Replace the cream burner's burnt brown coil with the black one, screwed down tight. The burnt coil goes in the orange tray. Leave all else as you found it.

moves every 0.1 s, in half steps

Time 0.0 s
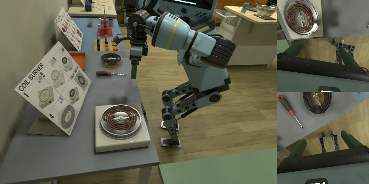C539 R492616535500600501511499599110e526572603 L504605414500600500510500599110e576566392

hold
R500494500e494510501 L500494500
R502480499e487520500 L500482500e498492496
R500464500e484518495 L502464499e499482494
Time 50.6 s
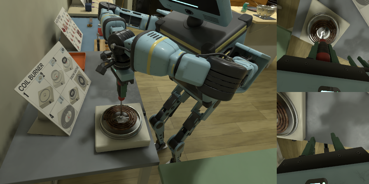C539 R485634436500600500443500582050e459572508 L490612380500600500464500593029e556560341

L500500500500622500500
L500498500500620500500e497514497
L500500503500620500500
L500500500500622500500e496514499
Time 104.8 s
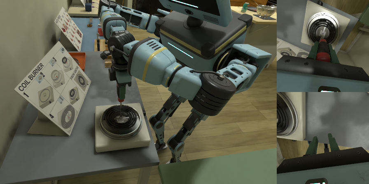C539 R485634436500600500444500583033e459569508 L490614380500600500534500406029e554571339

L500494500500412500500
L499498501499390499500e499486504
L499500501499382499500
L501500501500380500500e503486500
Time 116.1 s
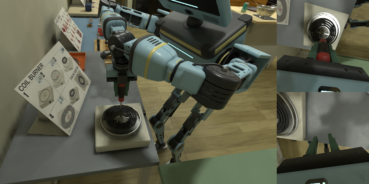C539 R485634436500600500444500583033e459569508 L490614381500600500595500530029e555566340

L500498500500378500500e504478504
L500500497501378499500
L500500500500380500500
L503502500500380500500e504480504
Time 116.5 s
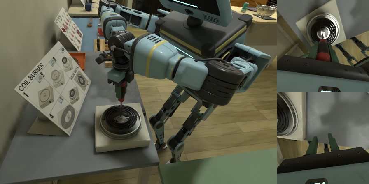C539 R485634436500600500444500583033e459569508 L490614381500600500536500593029e556563340

L500498500500380500500
L500498500500378500500
L500500500500378500500e502480507
L500500500500380500500
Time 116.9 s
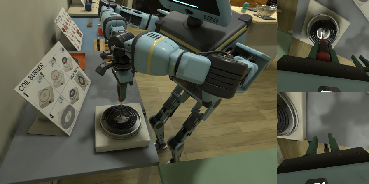C539 R485634436500600500444500583033e459569508 L490614380500600500449500586029e557558342

L500498500500380500500e506474508
L500500500500380500500
L500500500500378500500e503476511
L500500500500380500500
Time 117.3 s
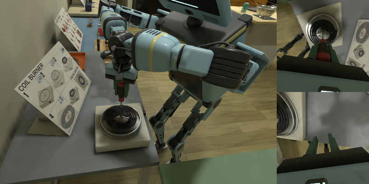C539 R485634436500600500444500583033e459569508 L490614381500600500401500514029e557553344

L500498500500382500500e505474513
L500498500500392500500
L500500500500432500500
hold
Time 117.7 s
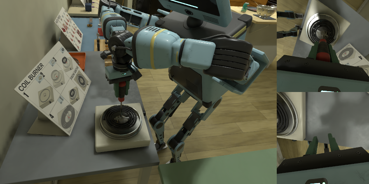C539 R485634436500600500444500583033e459569508 L490614381500600500411500454029e558549346

L500500500500496500500
hold
hold
L500508500
L500516500500508500500
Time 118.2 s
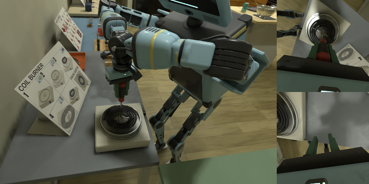C539 R485634436500600500444500583033e459569508 L490615381500600500411500454029e558549346

L500514500500540500500
L500510500500578500500e497516492
L500510500500606500500e497522489
L500510500500618500500e495528487
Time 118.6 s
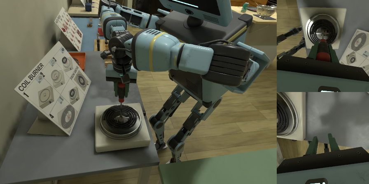C539 R485634436500600500444500583033e459569508 L490615381500600499401500512029e557552344

L499510499501622499500e497526489
L499510499501622499500
L501510499501622501500
L501510499501622501500e498528487
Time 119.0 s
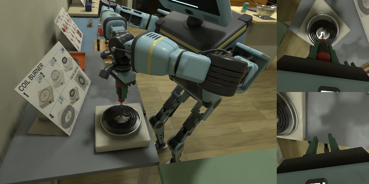C539 R485634436500600500444500583033e459569508 L491615381500600500447500585029e556557342

L500510500500622500500e497524492
L500510500500622500500e496524493
L500510500500622500500e494524495
L500510500500622500500e497520494
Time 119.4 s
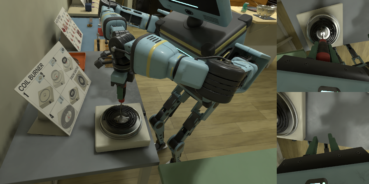C539 R485634436500600500444500583033e459569508 L491615381500600499533501594029e556562341

L500510500500622500500e498522493
L497510500501622499500e496522496
L497510500501624499500e497524494
L500510500501624501500e498524493
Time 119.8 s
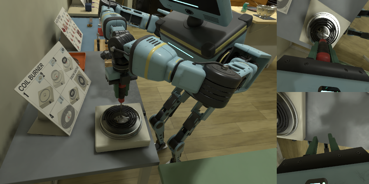C539 R485634436500600500444500583033e459569508 L490615381500600499594500533029e555565340

L500510500501620501500e501518493
L500510500501608501500e498516496
L500512500501568501500
L499512501500530500500
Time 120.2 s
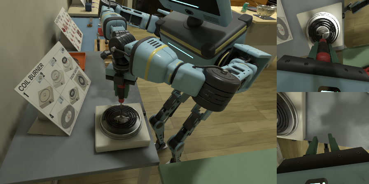C539 R485634436500600500444500583033e459569508 L491615380500600500597500475029e555567339

hold
hold
L500510500501534501500
L499510499503562500500
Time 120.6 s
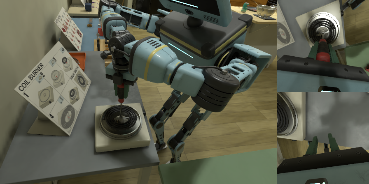C539 R485634436500600500444500583033e459569508 L490615381500600500592500461029e555568339

L499510499503576500500
L499510501500572500500e499510499
L499510501500550500500e501502499
hold
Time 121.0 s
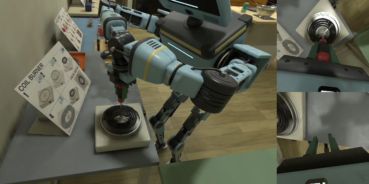C539 R485634436500600500444500583033e459569508 L490615380500600500572500431029e554569339

hold
hold
L500510503500500500500
L500506500500492500500
L501494499501490501500
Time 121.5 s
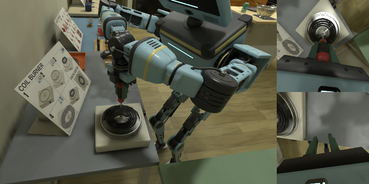C539 R485634436500600500444500583033e459569508 L490615381500600499574499433029e554569340

L501480501501492501500
L499466504501488501500
L500466508503476503500
L503480514507454507500
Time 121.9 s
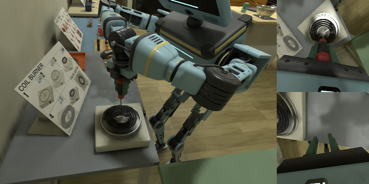C539 R485634436500600500444500583033e459569508 L490610381499600501581502441029e555567340

L505494518512432511500e518490487
L502504524514420511500
R501498499500498500500 L502508527519414509500
R498494496498488496500 L504510525523412508500
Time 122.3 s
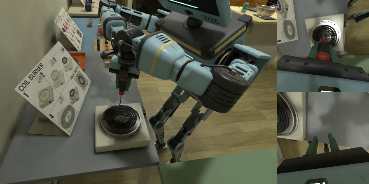C539 R485634436500600500443500582033e459569508 L491610386488599508599513494029e559566337

R498490490494474492500 L505508527524412506500e521498484
R498482482485452486500 L502508527527414503500e519498485
R498472476480430481500 L504508528530414503500e519500485
R496468472474418481500 L505510527533414500500
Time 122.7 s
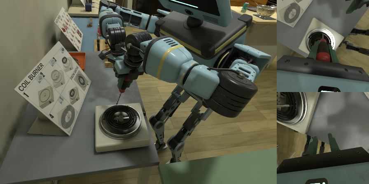C539 R484630432512599493420514558033e459571511 L491612392476596515581511557029e563566333

R498464468467416483522 L505508527535416500500
R498462468460416484500e498528511 L504508525538416497500
R498462468456416489500e497528509 L502506524541418494500
R496462469450416492500e497532503 L504508525544420494500
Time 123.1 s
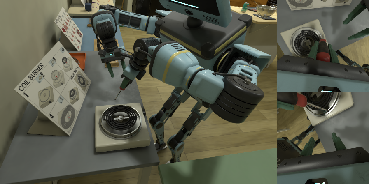C539 R484622425532592479405532494055e458577513 L492614398464591523532489594029e566568331

R496462469449420493500e497534497 L505508527545420493500
R496462469443424496500e497536494 L507508528546422491500
R496460469441428499500e498536493 L505506527551424490500
R496466475443438502500e498534490 L505506527552426488500
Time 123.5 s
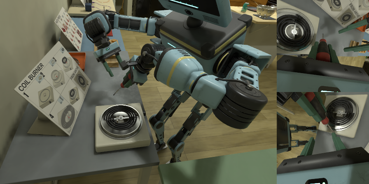C539 R483614419552579468428520434055e458585512 L493616403454584529476456587029e568571329

R496470477452450501500e500526489 L502504524553430487500
R500484486469470501500 L503508520551440487500
R498490493484486502500 L503502517542450490500
R501500499494496500500 L505504513525468494500
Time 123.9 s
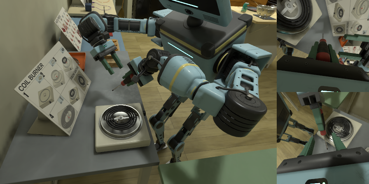C539 R483609415560571463447500415055e458589510 L493617408445576535440435547029e570577327

L500500508511486497500
R500500500 L499500504504496498500
L500500500
R500500500
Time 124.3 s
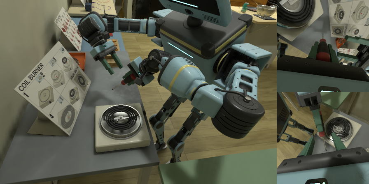C539 R483609415560571463447500415055e458589510 L494617409444575535436434539029e569578327

hold
hold
hold
R506508497
R514516494
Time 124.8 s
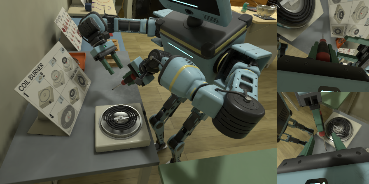C539 R483610415560571463447500415055e458589510 L494617409444575535437434540029e569578327

R525530488
R533540485
R538546483
R533542485
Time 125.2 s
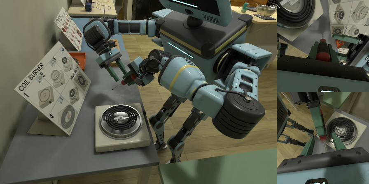C539 R490618412560571463447500415055e458594508 L494617409444575535437434540029e569578327

R524528489
R513516495
R506506497
hold
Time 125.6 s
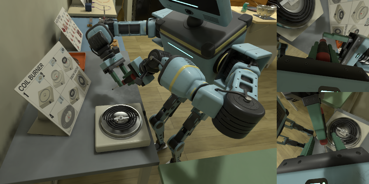C539 R493622411560571463447500415055e458596507 L494617409444575535437434540029e569578327

hold
R499500501500500500460
R499500501500500500460e499492501
R500500500500500500460
hold
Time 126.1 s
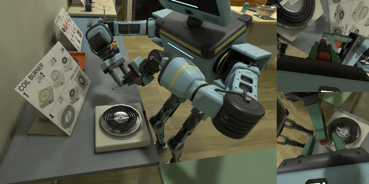C539 R493622411560571463447500415055e458595507 L494617409444575535437434540029e569578327

hold
hold
R500500500500500500460
hold
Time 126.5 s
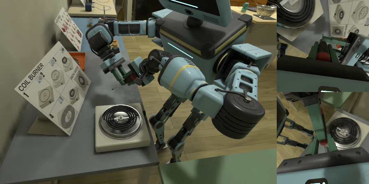C539 R493622411560571463447500415027e458595507 L494617409444575535437434540029e569578327

hold
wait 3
L500500500500500500529
hold
hold
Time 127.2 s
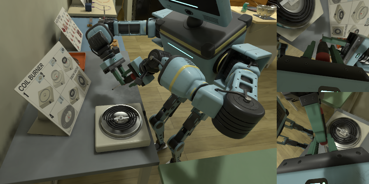C539 R493622411560571463447500415026e458595507 L494617409444575535437434540055e569578327

hold
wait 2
L501500499
L503496497
L514482491
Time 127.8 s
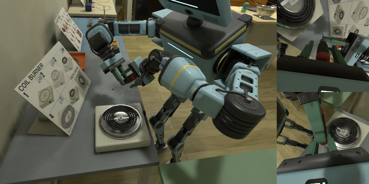C539 R493622411560571463447500415026e458595507 L494616408444575535437434540058e570578327

L528462482
L544442470e553466479
L555426464e567458475
R497502509506504500500 L557424463
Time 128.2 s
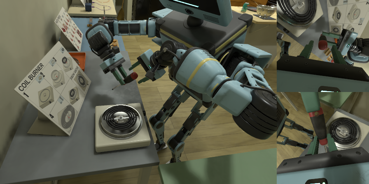C539 R493622411560571463447500415026e458594507 L504603402443574535437433540058e580571323

R494508521514514497500 L549436469
R483514544528528496500 L533454479
R474522572544546494500 L517476491
R466528592555560494500 L506492497
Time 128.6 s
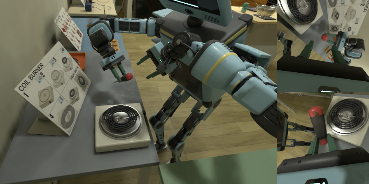C539 R489626422553578466427521435026e458592515 L511594398444575536437433540058e589568320

R462532599558568494500
R462532602556572495500e520470581
R462532604554576498500e524474580
R461532603550578500500e529480580
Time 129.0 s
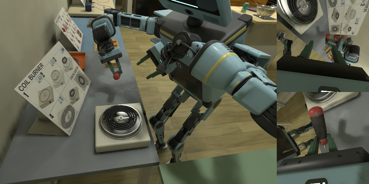C539 R480633444538589476408538495026e462586533 L511595398444575536437434540058e590568320

R461532603547580503500
R461530603543582504500
R462532602540584507500
R462530602536586509500
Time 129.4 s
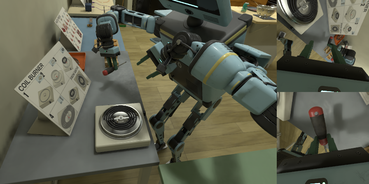C539 R472639466521597486424526559026e470585549 L511595398444575536437434540058e590568320

R461530603533586512500
R462532602529586513500
R462532599523584516500
R469544583516572515500
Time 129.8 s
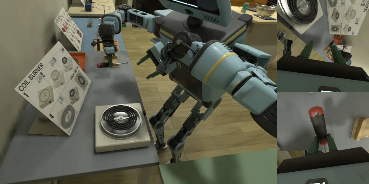C539 R464646488505600497473505596026e481586562 L511595398444575536437434540058e590568320

R478564559512552511500
R485580533507530507500
R492584512 L499500499
R499574501
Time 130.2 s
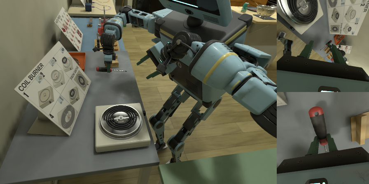C539 R461663494500600501491499600026e484589565 L511594398444575536437434540058e590568320

R501554499
R501532499
R500516500
R500508500
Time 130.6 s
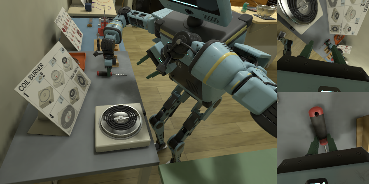C539 R461669494500600500491500600026e483591564 L511594398444575535437434540058e590568320

hold
hold
R500504500500500500518
hold
hold
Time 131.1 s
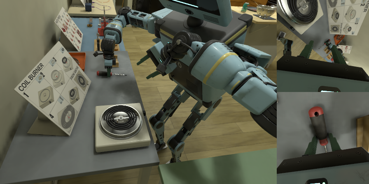C539 R461670494500600500491500600044e483591564 L511595398444575536437434540058e590568320

hold
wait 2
R500498500
R500484500
R500464500
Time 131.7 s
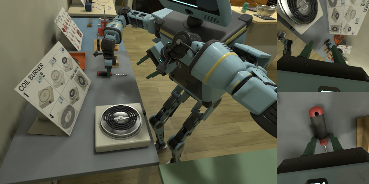C539 R461669494500600500491500600044e483590564 L511594398444575536437434540058e590568320

R501436501
R500410500
R500398500
R501402501
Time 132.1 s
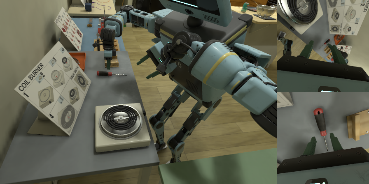C539 R461651494500600500491500600044e485587567 L511594398444575536437434540058e590568320

R501428501
R500456500
R499480499
R500494500
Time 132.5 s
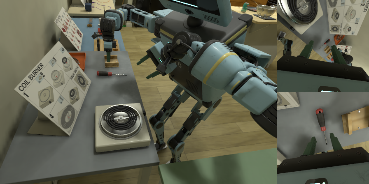C539 R461640494500600500491500600044e486586567 L511594398444575536437434540058e590568320

hold
hold
hold
hold
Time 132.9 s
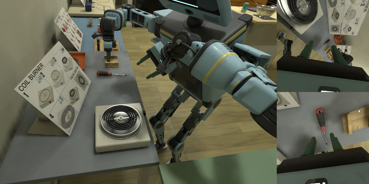C539 R461640494500600500491500600044e486586567 L511594398444575536437434540058e590568320

hold
hold
hold
hold
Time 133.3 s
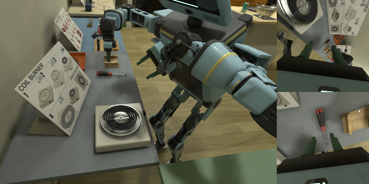C539 R461640494500600500491500600044e486586567 L511594398444575536437434540058e590568320

done
